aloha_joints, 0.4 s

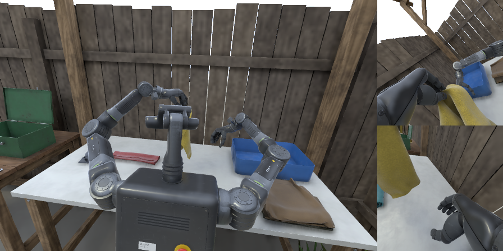R joints 111 37 -80 62 120 -75 -14, 631 -160 161, -25 28 -93, 69 73 3, 52, tips 15 13 124, 21 80 125, 4 81 126, -13 81 122, -28 83 109. L joints 124 39 -63 89 111 -55 -6, 532 38 409, 32 -50 -80, -31 75 -59, 0, tips 17 -39 126, 23 -55 127, 4 -54 127, -12 -43 120, -27 -49 109. Torso joints 145. Base. Camera -367 -99 641, 93 11 -35, 13 -99 4
[2.161, 0.680, -1.104, 1.559, 1.940, -0.963, -0.103, 0.00, 0.017, -0.039, 0.126, 0.023, -0.055, 0.127, 0.004, -0.054, 0.127, -0.012, -0.043, 0.120, -0.027, -0.049, 0.109, 1.939, 0.648, -1.400, 1.083, 2.099, -1.311, -0.240, 0.54, 0.015, 0.013, 0.124, 0.021, 0.080, 0.125, 0.004, 0.081, 0.126, -0.013, 0.081, 0.122, -0.028, 0.083, 0.109, 0.145, 0.000, 0.000, 0.000]

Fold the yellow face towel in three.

[2.122, 0.650, -1.040, 1.514, 2.028, -1.006, -0.248, 0.00, 0.019, -0.073, 0.110, 0.020, -0.034, 0.119, 0.005, -0.043, 0.122, -0.012, -0.043, 0.120, -0.027, -0.049, 0.109, 1.897, 0.620, -1.369, 1.035, 2.182, -1.384, -0.253, 0.54, 0.015, 0.014, 0.124, 0.021, 0.080, 0.125, 0.004, 0.081, 0.126, -0.013, 0.081, 0.122, -0.028, 0.083, 0.109, 0.145, 0.000, 0.000, 0.000]
